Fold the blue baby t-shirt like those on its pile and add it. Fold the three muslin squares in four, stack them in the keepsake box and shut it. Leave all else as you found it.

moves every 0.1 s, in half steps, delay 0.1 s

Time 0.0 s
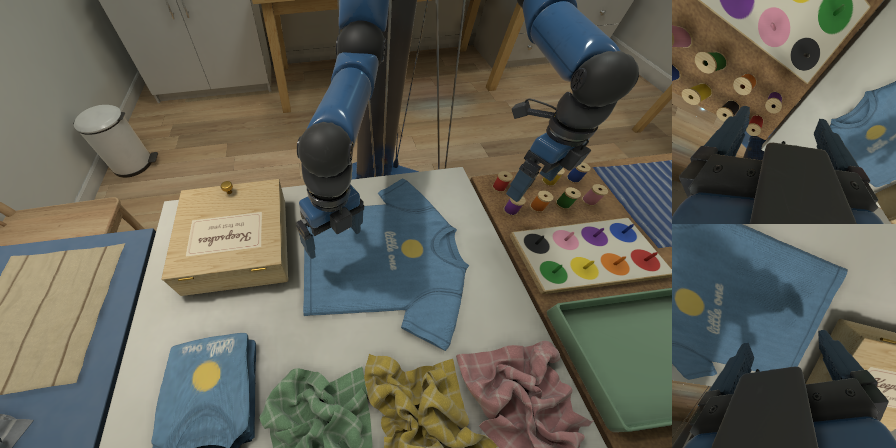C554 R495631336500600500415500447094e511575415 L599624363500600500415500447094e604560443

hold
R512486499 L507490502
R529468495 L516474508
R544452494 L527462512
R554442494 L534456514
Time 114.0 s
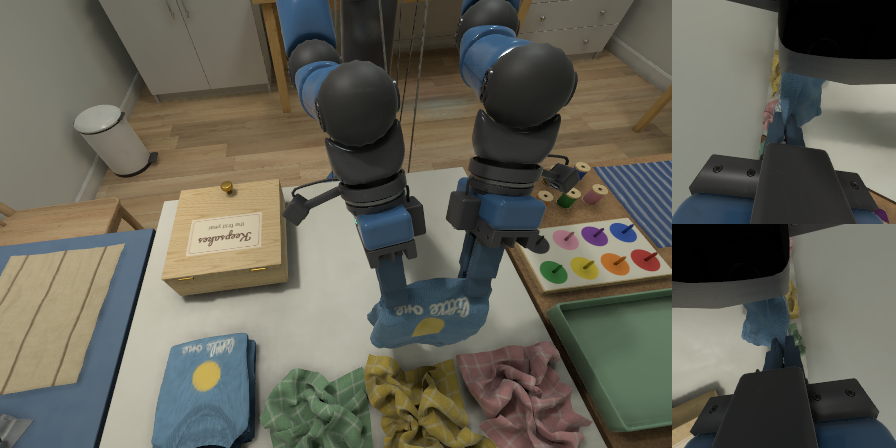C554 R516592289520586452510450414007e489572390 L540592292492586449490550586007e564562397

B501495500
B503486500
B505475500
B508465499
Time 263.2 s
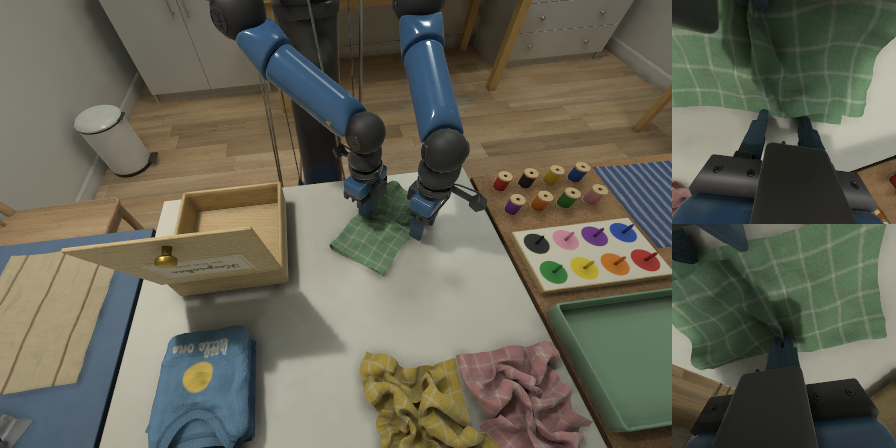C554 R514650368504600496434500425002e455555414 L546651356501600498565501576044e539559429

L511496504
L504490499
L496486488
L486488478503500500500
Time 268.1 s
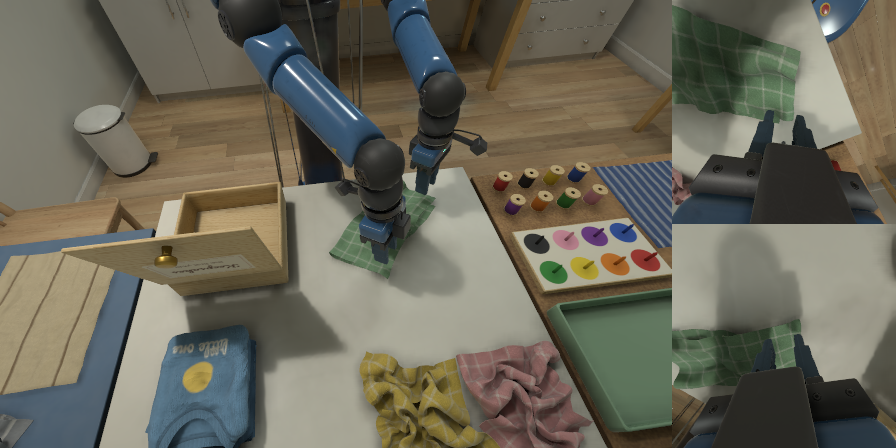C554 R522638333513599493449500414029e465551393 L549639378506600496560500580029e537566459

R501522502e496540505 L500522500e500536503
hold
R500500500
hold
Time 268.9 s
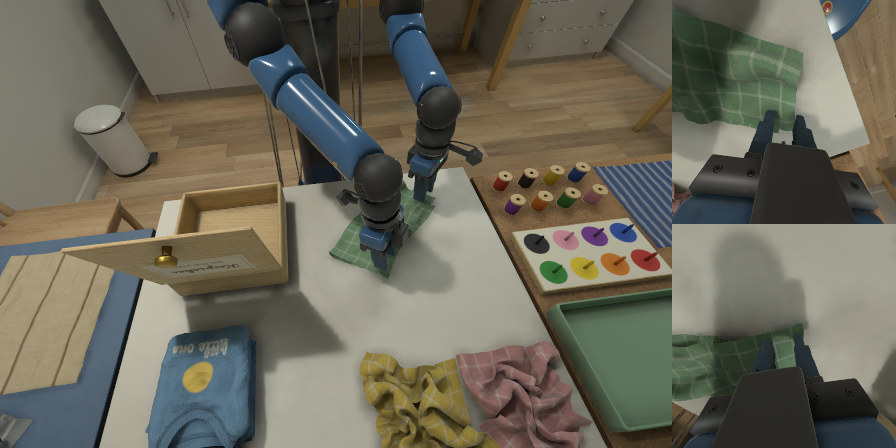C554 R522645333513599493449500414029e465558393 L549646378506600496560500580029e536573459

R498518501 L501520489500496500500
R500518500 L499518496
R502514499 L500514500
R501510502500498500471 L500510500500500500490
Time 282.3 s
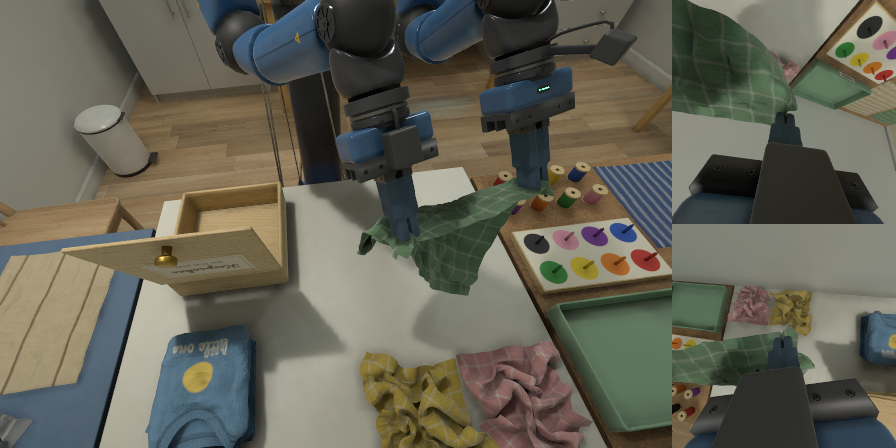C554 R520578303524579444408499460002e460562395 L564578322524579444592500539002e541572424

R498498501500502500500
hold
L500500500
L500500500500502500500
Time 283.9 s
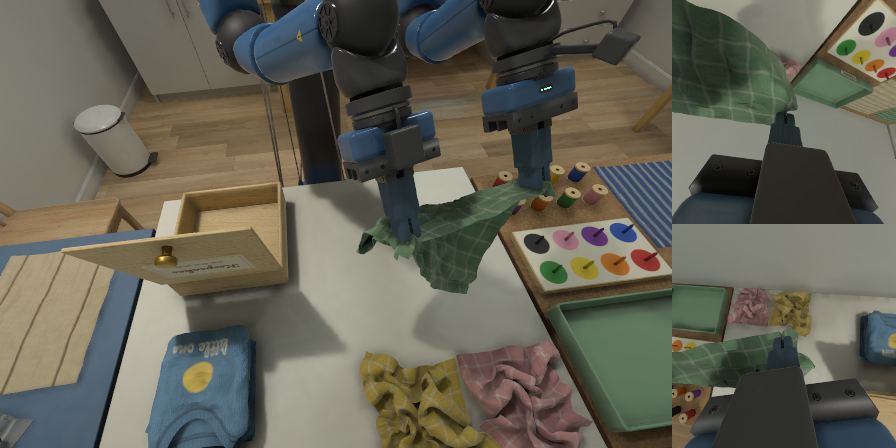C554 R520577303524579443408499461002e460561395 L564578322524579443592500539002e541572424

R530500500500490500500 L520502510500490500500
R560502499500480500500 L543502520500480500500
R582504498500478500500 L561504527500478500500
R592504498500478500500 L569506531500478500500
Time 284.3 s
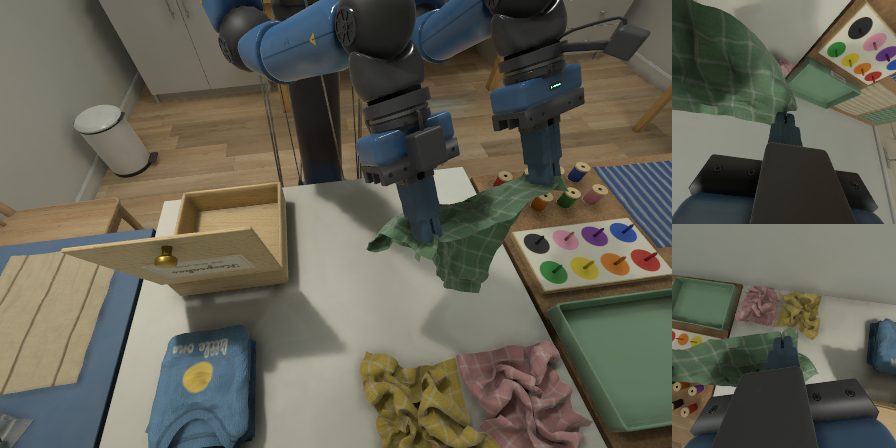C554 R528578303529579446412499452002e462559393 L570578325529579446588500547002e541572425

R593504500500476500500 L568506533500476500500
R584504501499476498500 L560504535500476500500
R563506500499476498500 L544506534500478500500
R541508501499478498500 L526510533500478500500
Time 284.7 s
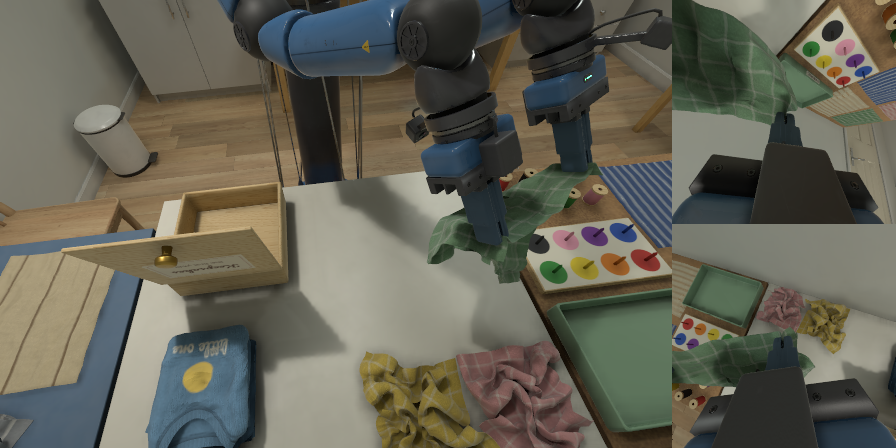C554 R547579303538579451422499438002e471553389 L584579332538579452579500562002e543572427

R512516506502482499500 L500518533499482498500
R488528517502488499500 L478526534500488497500
R472538526500490500500 L462536539502490499500
R464540532500492500500 L453540541500492500500
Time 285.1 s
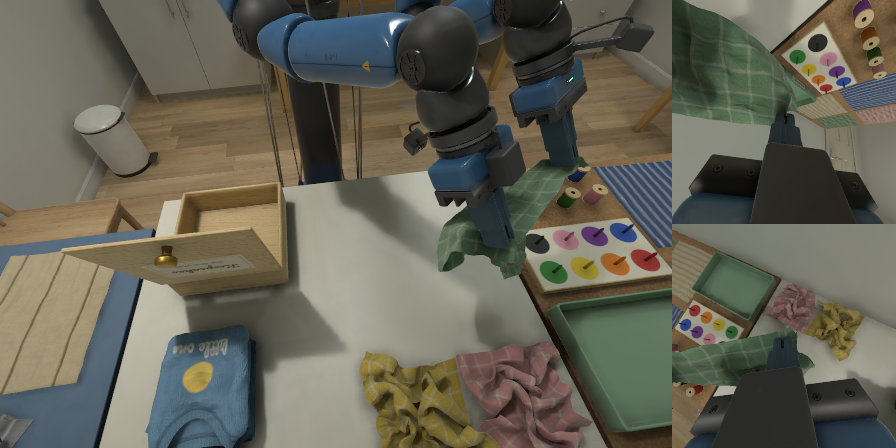C554 R549584305543579457430500429002e471552388 L583584339544579456571500571002e541573434

R458538537 L452538542
R454534542500498500500 L451534545500498500500
R452534546 L451534548
R449536549 L448536547
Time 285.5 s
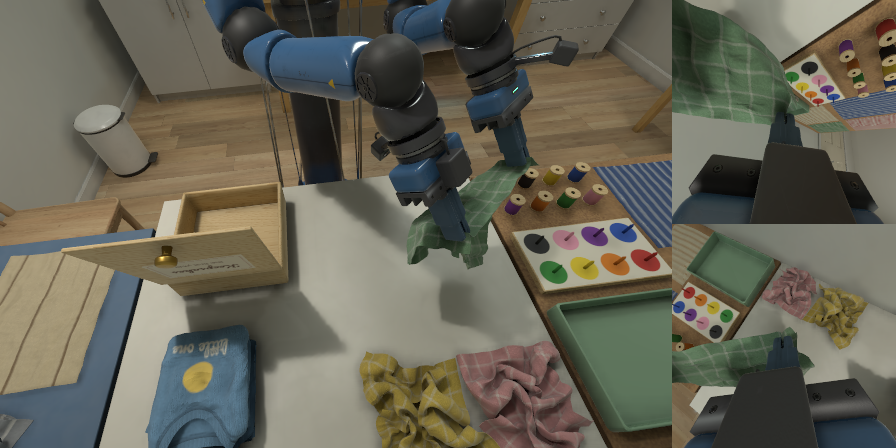C554 R539592314545579458432500427002e463561396 L572593349545578458568500573002e538574447

R446542551 L446544548
R446550551 L448550550
R448556550 L448556550
R448560550 L446560551
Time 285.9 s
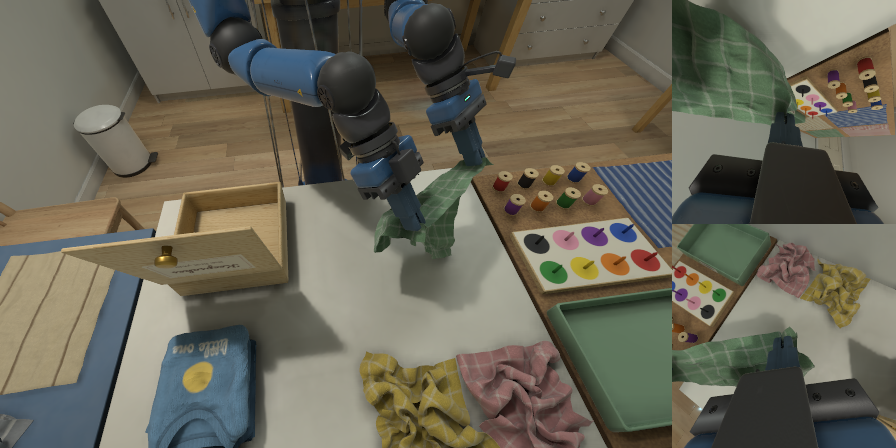C554 R528602325545579458432500427002e452569408 L561603360546578458568499573002e539573461

R448562550 L448562550
R448560547 L449562549
R450560546 L451562548
R451564545 L451562545
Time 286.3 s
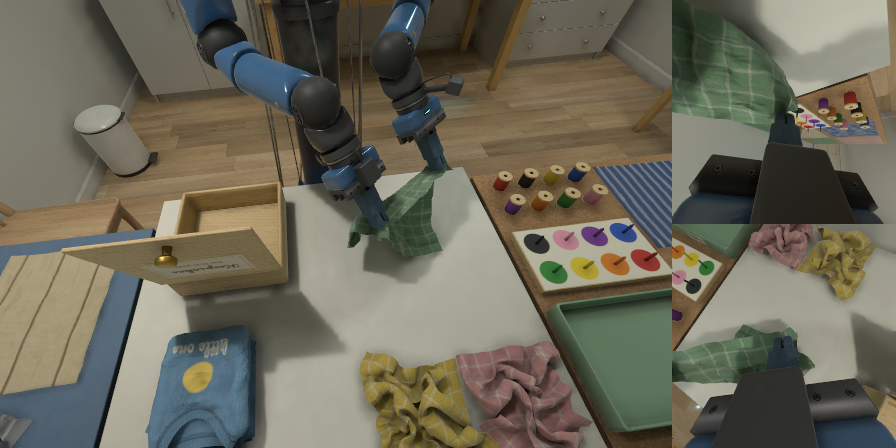C554 R516616335545579458432500427002e440573420 L549616371546578458568499573002e546570471

R454566545 L453564544
R456566544 L456564544
R456562541 L456562541
R460556536 L460558536
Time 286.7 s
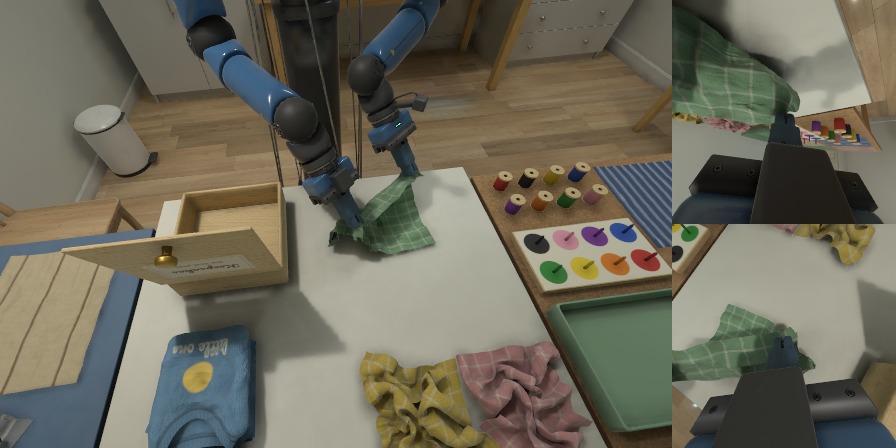C554 R506630345545579458432500427002e432574431 L539630380546578458568499573002e555569471

R466548531 L466550531
R472542526 L472542526
R479534521 L479532521
R484524515 L482524516
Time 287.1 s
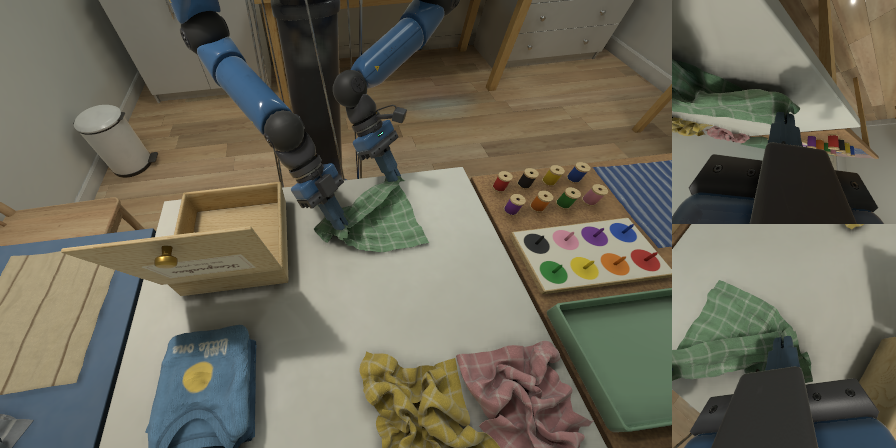C554 R499641352545579458432500427002e427574438 L532641387546578458568500573002e559569465

R490514510 L490514510
hold
hold
hold
R503488485502502503500 L499482486505502506500
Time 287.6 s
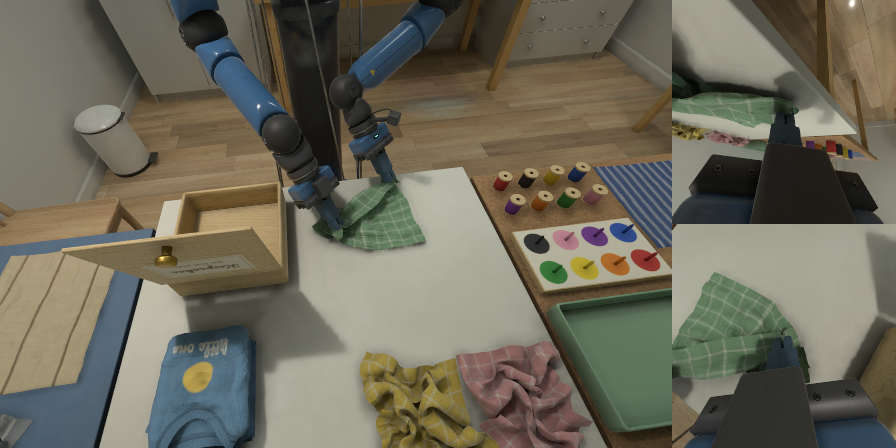C554 R497643353545579458432500427002e425573440 L530643389545579458568500573002e559570463

R505476471506502508500 L501464472510502510500
R508470461509502508500 L503454465510502510500
R507470457509504508500 L504452459510504510500
R508474454510504510500 L503456458511504511500
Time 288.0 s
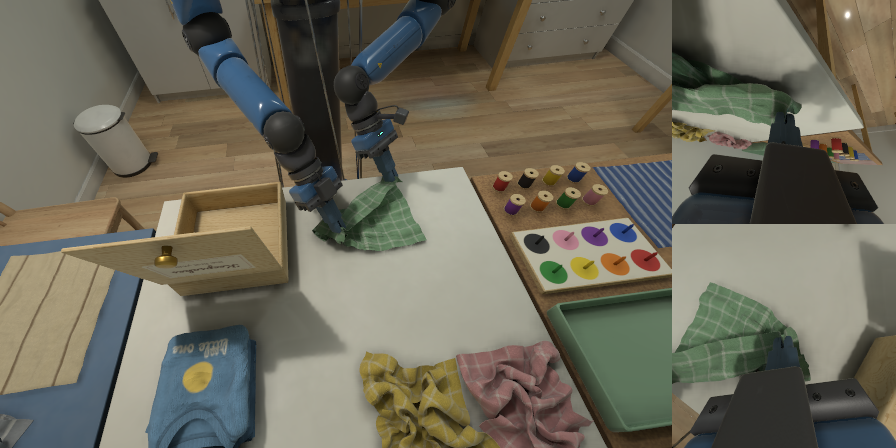C554 R498639348541582461431500428002e429574435 L530637384540583462569500572002e556570466

R506482455510502510500 L503462455511502511500
R507492457510502510500 L503470455510502510500
R507498457510504510500 L505478454510502510500
R506500455510504510500 L505484451510502510500
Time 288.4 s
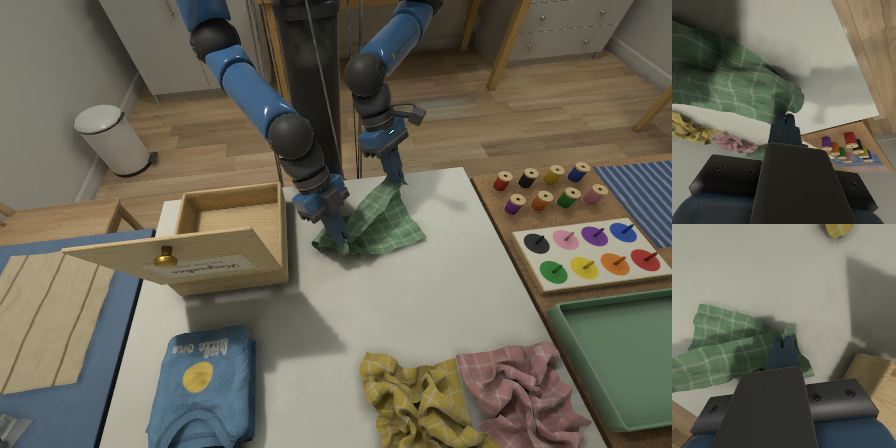C554 R500635338534588466429500429002e436574424 L531629374532589468571500570002e548571464

R506502455511502511500 L506486452510504510500
R506504458511502511500 L505488454510504510500
R506506458510504510500 L505492454510502510500
R506508458509502508500 L506500455509502508500
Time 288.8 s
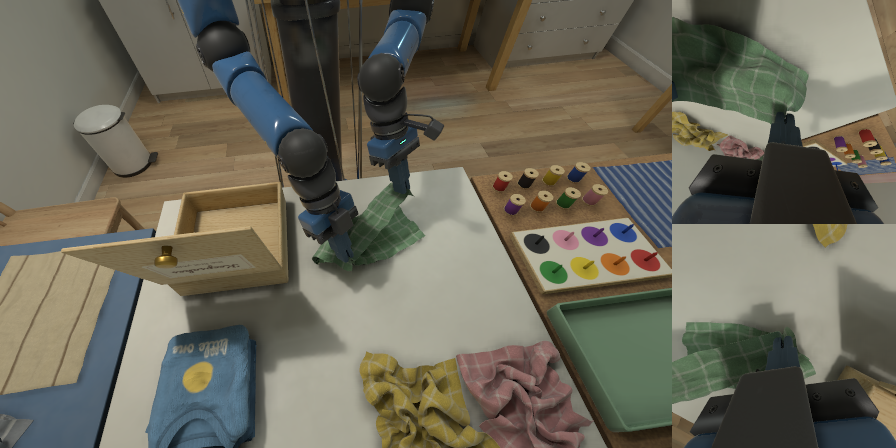C554 R501636329526593473428500431002e444571412 L532626363524594475573500568002e541573455

R506510458506502508500 L506510458509502508500
R505512461506502508500 L504516459509502508500
R505514461506502505500 L504520462509502508500
R504512466506502505500 L504520469509500508500
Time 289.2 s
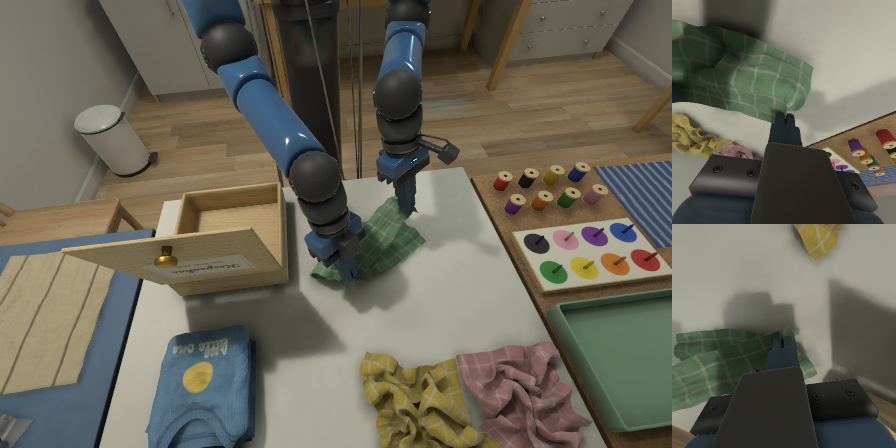C554 R502638319519596478426500432002e451566399 L534627354517597482574500567002e538574443

R503510475506500505500 L503516475508500507500
R502504486
R500500497501500502500 L500500497
L500500503500500500500
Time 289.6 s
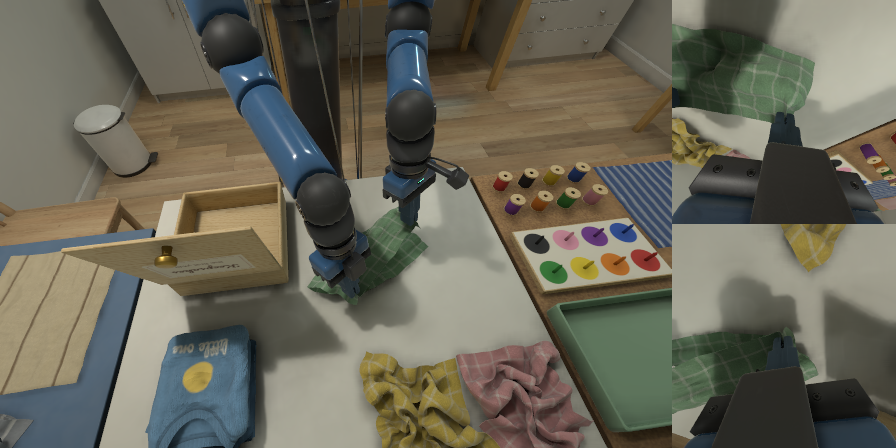C554 R503641313516597482426500433002e455561390 L534631348512598487574500567002e537574435

hold
hold
R499504496 L501516492502502503500
R497510490501502502500 L503532485506502505500
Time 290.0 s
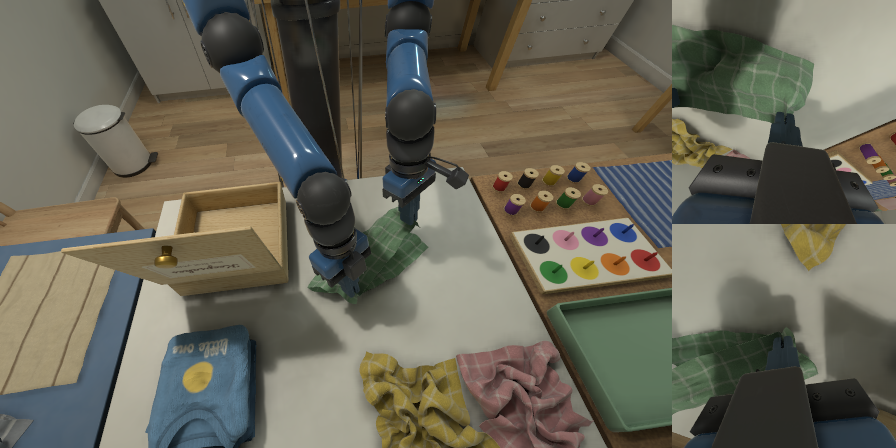C554 R503640314516597482426500433002e455560390 L534631348512598487574500567002e537574435

R495514486 L504542479508502507500
R493514488502502503500 L506546478508502507500
R494516492 L505544484506500505500
R495516494503502500500 L504540489505500506500
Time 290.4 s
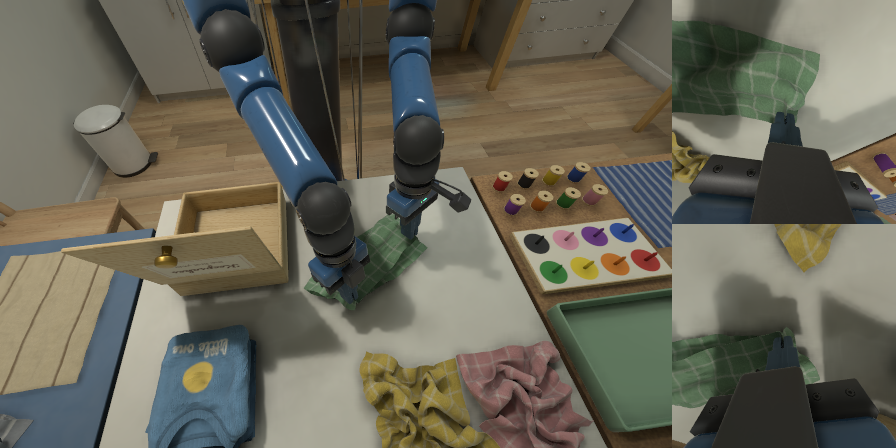C554 R502643311514598483425500434002e457558386 L535640344507599492575500566002e537573428

R496520498503502500500 L499536496
R496522501501500502500 L497532500501500502500
R497522502501500502500 L498526504501500502500
R498518504501500502530 L498520504501500502527
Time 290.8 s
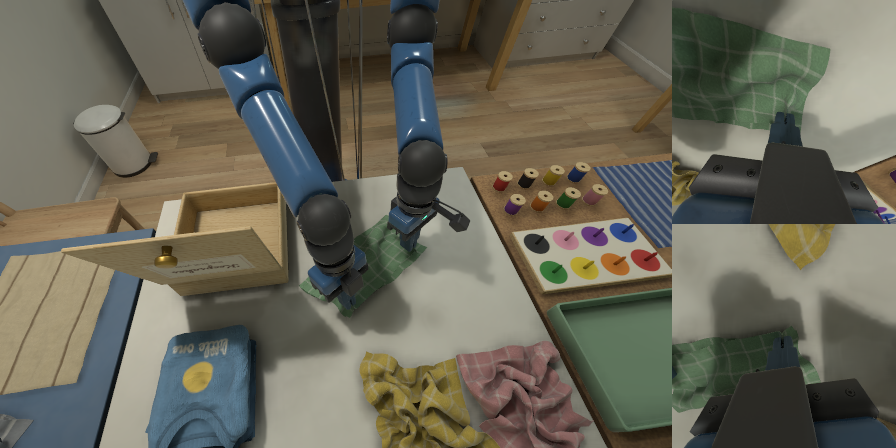C554 R501647311514598485425500434002e459554382 L535647343504600495575500566002e537572424

R500508503501500502500
L500502500
hold
hold
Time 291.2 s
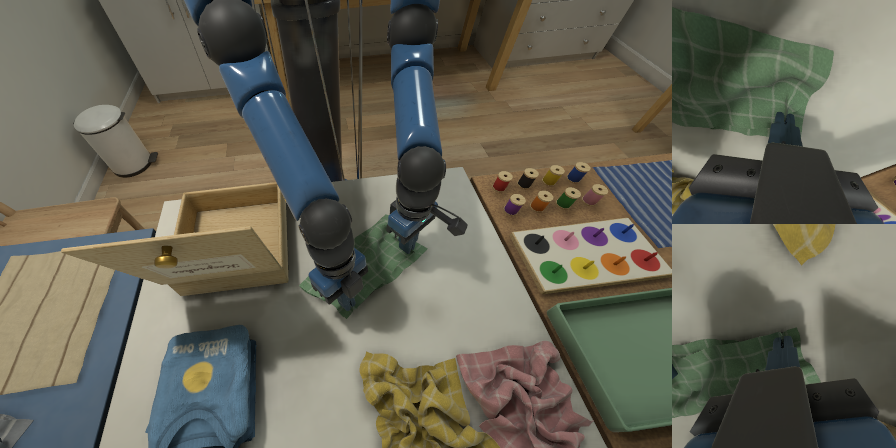C554 R501650311512598486425500434006e460552380 L535651343504600496575500566002e537571423

hold
hold
hold
hold
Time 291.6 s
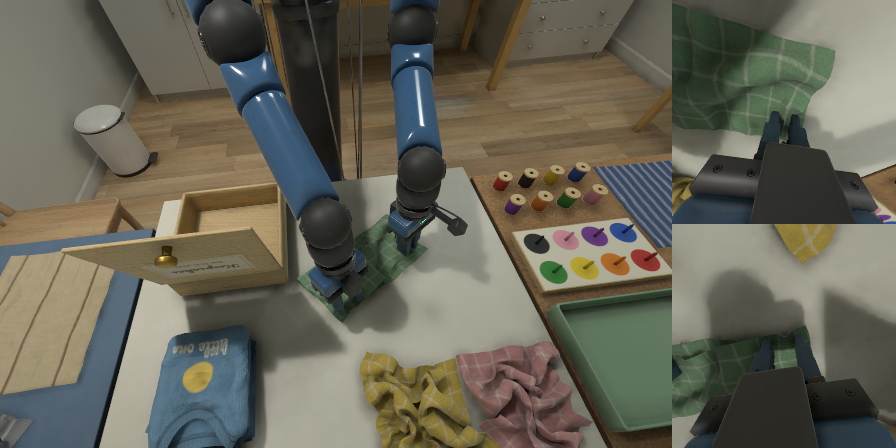C554 R501650311512598486425500434032e460552380 L535650343504600496575500566023e537571423

hold
hold
R496502498 L502502503
R494502495 L506502505
R490502493 L509502508
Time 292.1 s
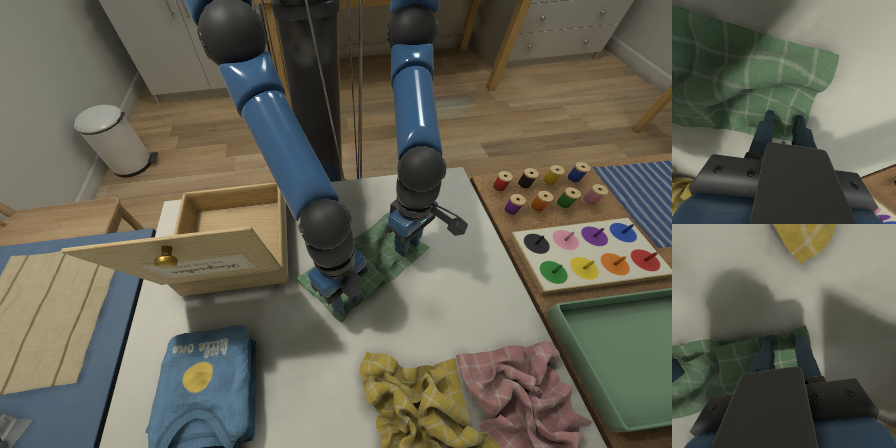C554 R501650311512598486425500434032e460552380 L535650343504600496575500566029e537571423

R487502490 L510502510
R488502491 L510504510
R491500494 L509502508
R495492496 L506492505
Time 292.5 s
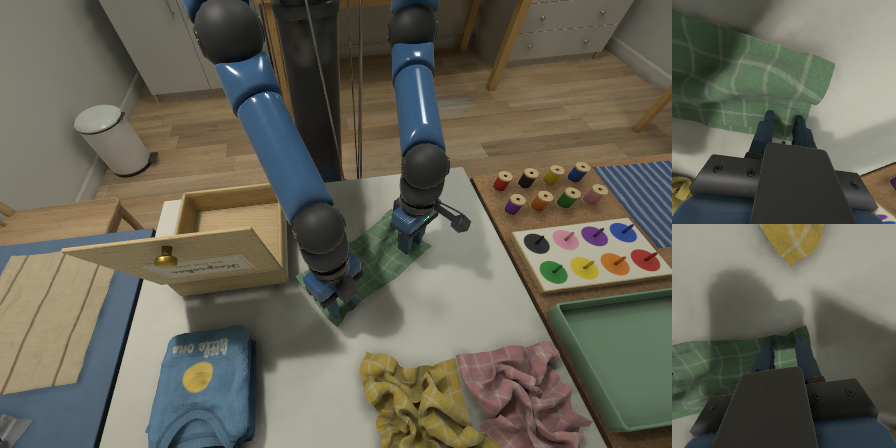C554 R498650309512598486425500434032e460551378 L537650345504600495575500566029e538572425

R498480501 L504482502
R497466512 L504466495
R494454522 L504456489
R490452530 L506456485
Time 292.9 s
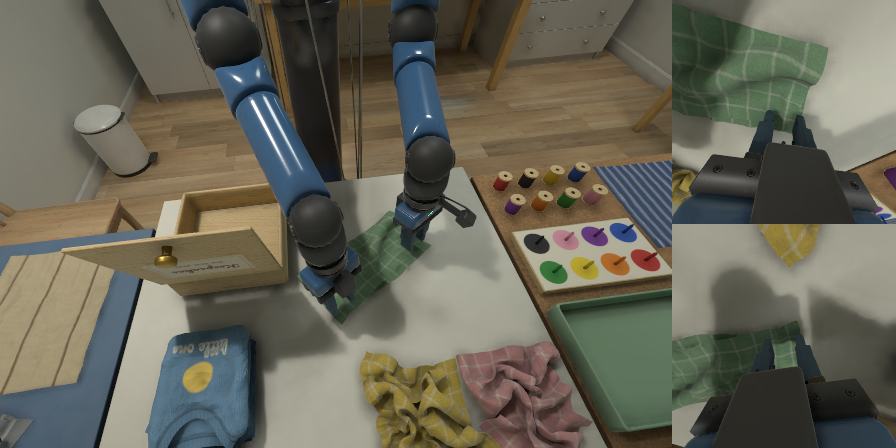C554 R498645310512598486425500434032e457556383 L538645345504600496575500566029e538572426

R490458530 L508462484
R495476519 L504476489
R499492506 L502492496
hold
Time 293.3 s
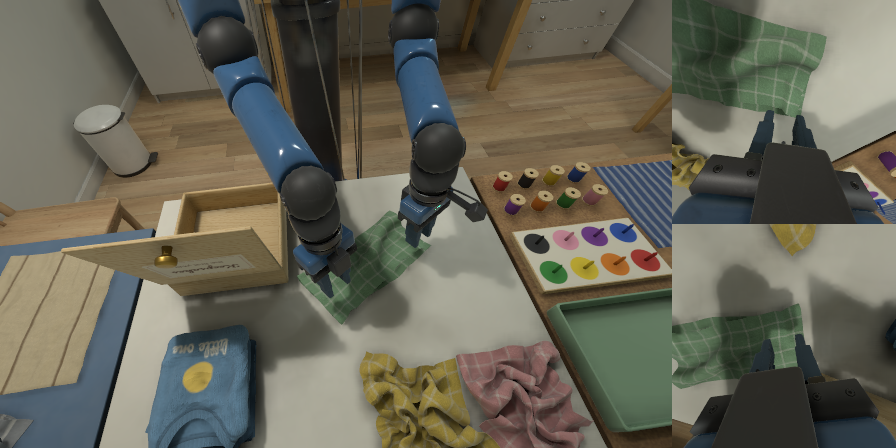C554 R496637315513598485425500434032e452562392 L539639342504600496575500566029e538572424

hold
R497500522502500503500 L497500490504502502503
R492498546506502505503 L493500478506504505505
R489500558506504505500 L490500470508504507500
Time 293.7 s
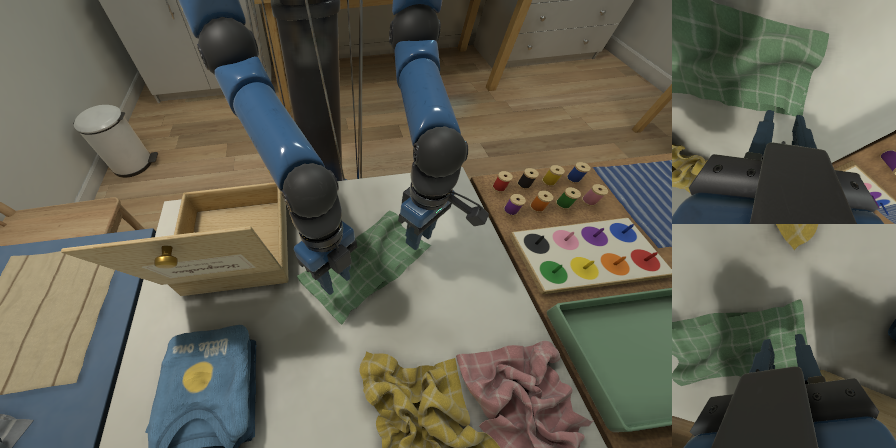C554 R496638318511599487424500434032e452563394 L539639340503600497576500565029e538571422

R490500563506504505504 L490502467508502507507
R492500562508502507500 L487500467506502505500
R494502555508502507500 L483502468506502505500
R503508550505502504500 L474506469
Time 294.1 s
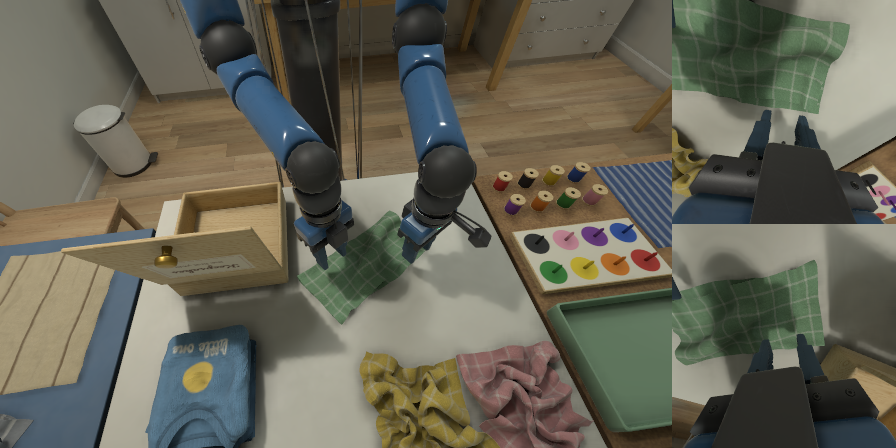C554 R494637331506599492423500436036e449568403 L537639333498600503577500563036e538568412

R515514546504500502500 L464512472
R527524542504500502500 L455518474
R538530539504500502504 L449522473500502500504
R537530535 L452522476
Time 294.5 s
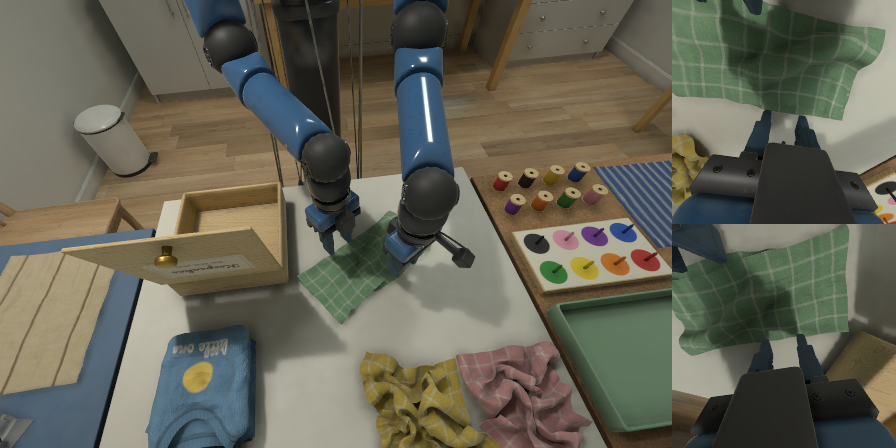C554 R498642342504600495422500437036e448569408 L528643327497600504578499563036e536564402

R531522527501500502500 L461518482498500501500
R518512514 L477508490
hold
R500500503
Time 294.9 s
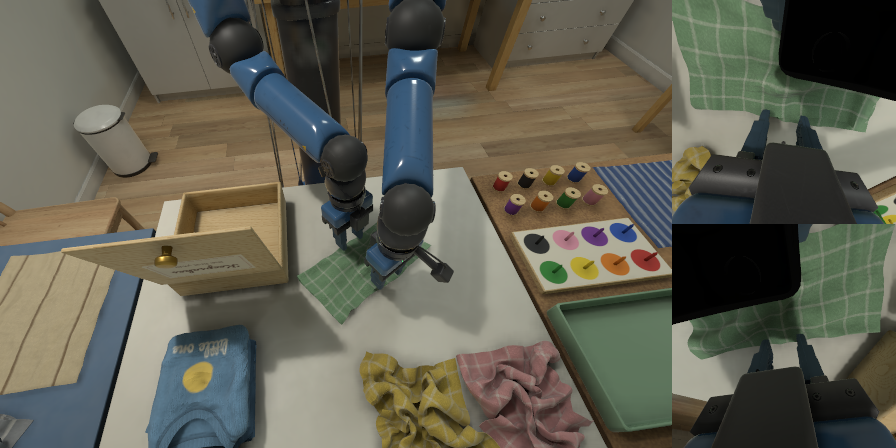C554 R503646346503600496423499437037e451569408 L521646323497600504578500563040e532560396

L501500502
hold
hold
hold
R499508496 L500508500
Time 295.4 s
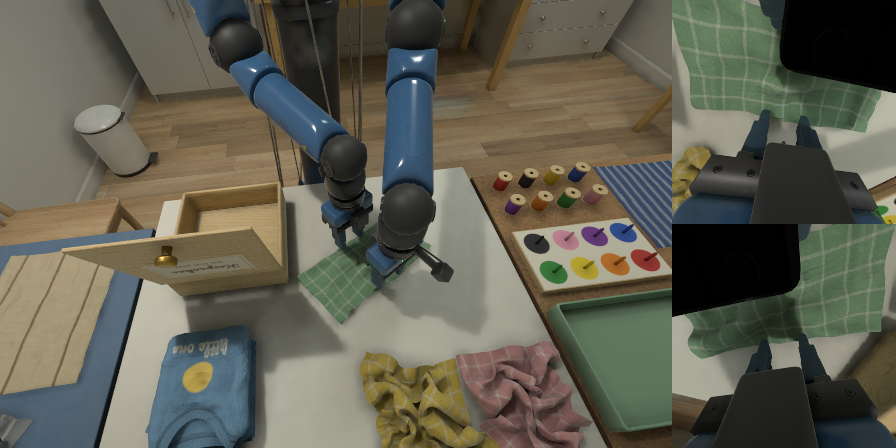C554 R503646346503600496423500437040e451569408 L521646323497600504578500563040e532560396

R498516491 L500518500
R500520493 L500520497
R499518498 L500518497
R500514500 L500514500
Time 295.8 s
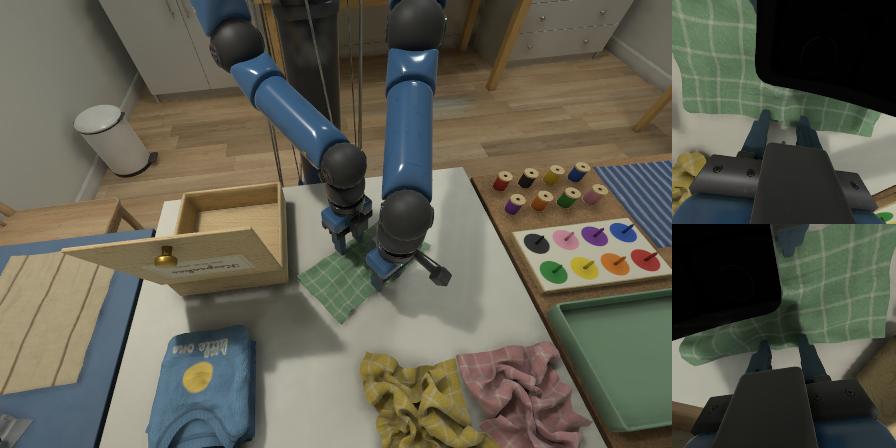C554 R503649345503600496423500437040e452568407 L521649323497600504578500562040e532558394

R500510500 L500510503
hold
R501504502
L500504500
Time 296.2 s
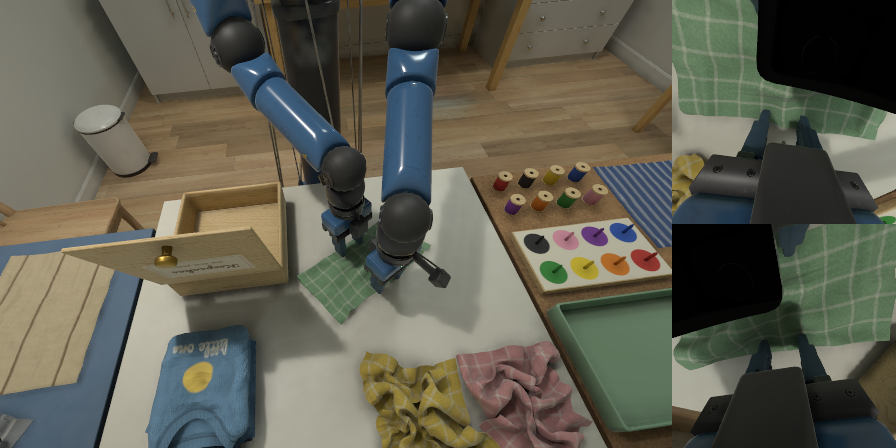C554 R503651345503600496423500437040e453568406 L521651323497600503578500562040e532557392

R500504500502500499490 L500504500500500500490
R500504500502500499490 L501504502500500500490
R500504500500500500490 L501504502500500500490
hold
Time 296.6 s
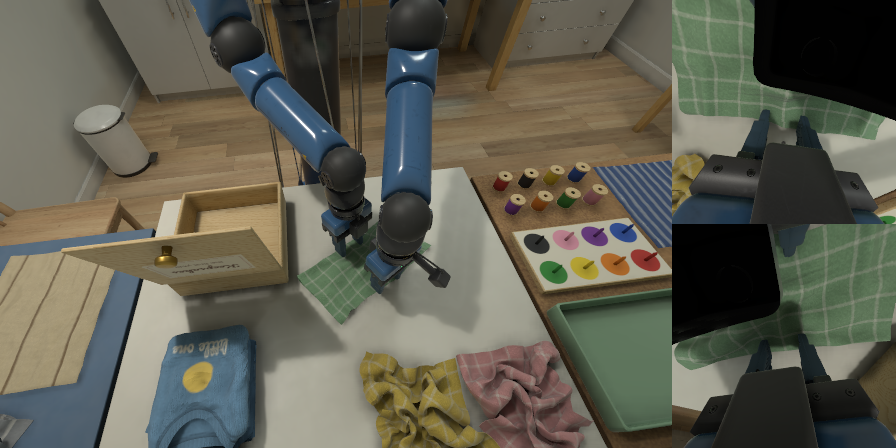C554 R503651345503600496423500437040e453568406 L521651323497600503578500562040e532557393

L500504500503500500490
R498504501500500500490 L498504501503500500490
hold
hold
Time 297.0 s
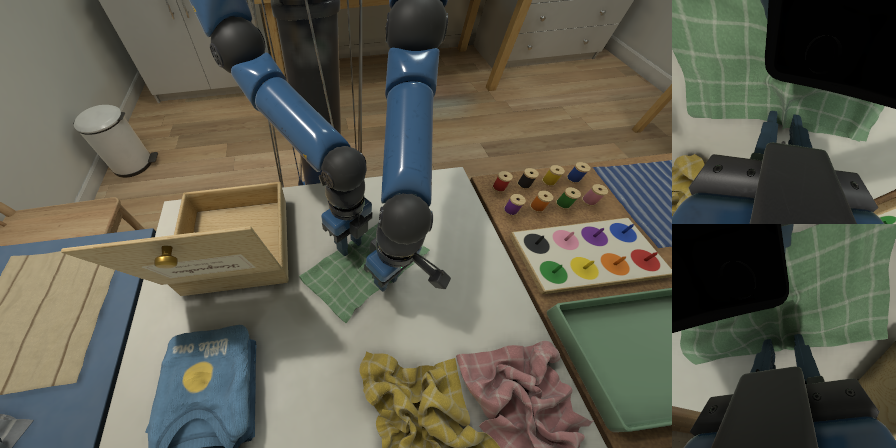C554 R503651345503600496423500437030e453568406 L521651323497600504578500563020e532557392

L501504502500500500500
hold
hold
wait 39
R500504500502500499490 L501504502500500500490
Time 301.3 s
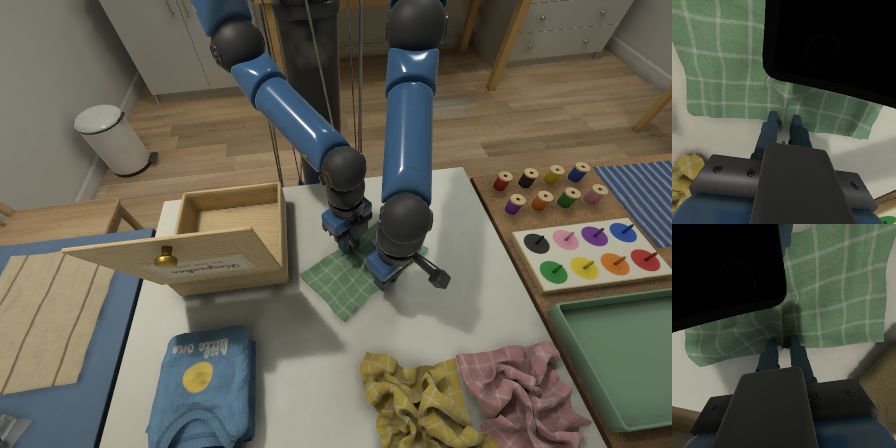C554 R503651345503600495423500437020e452568406 L521651323497600504578500562020e532557392

R500504500502500499490 L501504502500500500490
R498504501500500500490 L501504502500500500490
L501504502500500500493
R501504502500500500491 L500504503502500499495
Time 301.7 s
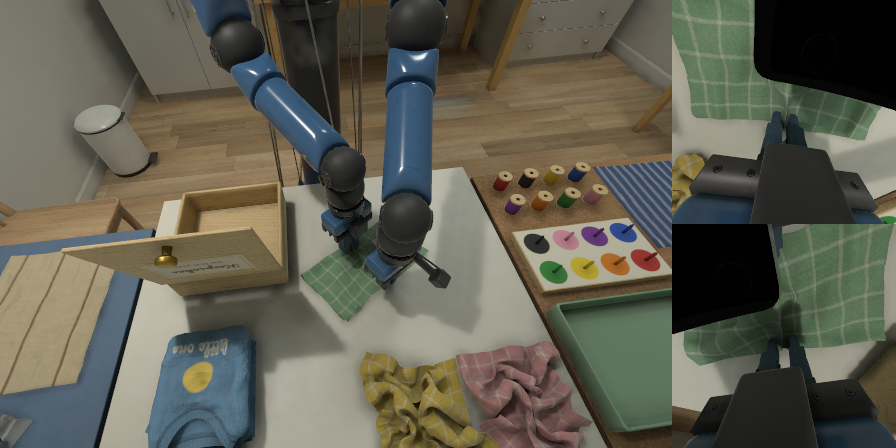C554 R503651345503600496422500437018e452568406 L521651323497600503578500562011e532557392

R501504502500500500495 L500504503502500499495
hold
R498504501503500500495
hold
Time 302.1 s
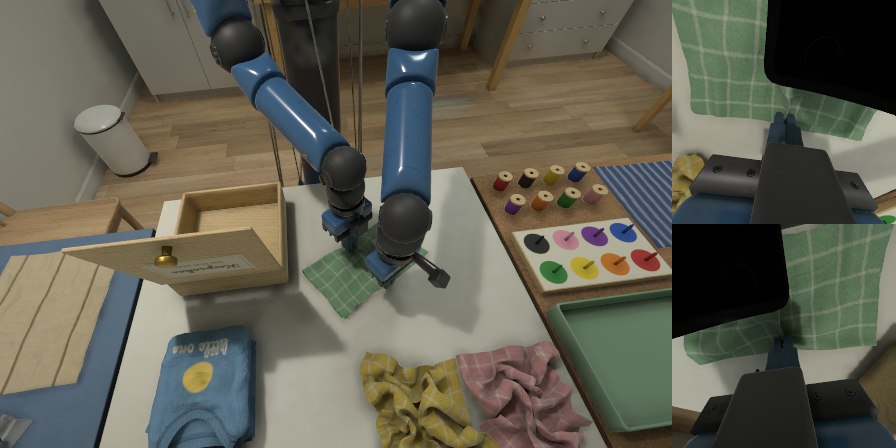C554 R503651345503600495423500437002e452568406 L521651323497600504578500562004e532557392

R500504500500500500500
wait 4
R498504501
hold
hold
